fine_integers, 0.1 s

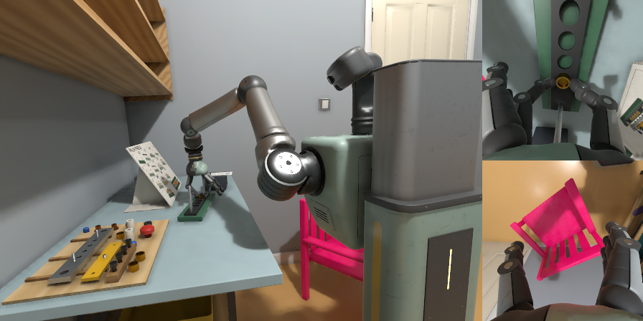R 485 -430 134, 0 0 -100, 0 100 0, 126, tips 0 -75 145, 23 74 147, 0 74 147, -23 74 147. L 524 406 47, -3 -6 -100, 34 94 -6, 19, tips 0 20 144, 23 -87 140, 0 -17 147, -23 -91 138. Base. Camera -491 492 338, 95 -26 -15, -27 -96 -6
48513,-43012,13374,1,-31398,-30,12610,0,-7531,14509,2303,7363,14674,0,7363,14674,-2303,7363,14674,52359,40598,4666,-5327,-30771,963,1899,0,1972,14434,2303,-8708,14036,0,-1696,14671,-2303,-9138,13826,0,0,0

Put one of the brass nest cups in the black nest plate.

48534,-42991,13372,0,-31405,-19,12610,0,-7528,14510,2303,7360,14675,0,7360,14675,-2303,7360,14675,52313,40495,4522,-5417,-30709,1096,2033,0,2077,14438,2303,-8716,14029,0,-1773,14656,-2303,-9201,13780,2,-1,-1
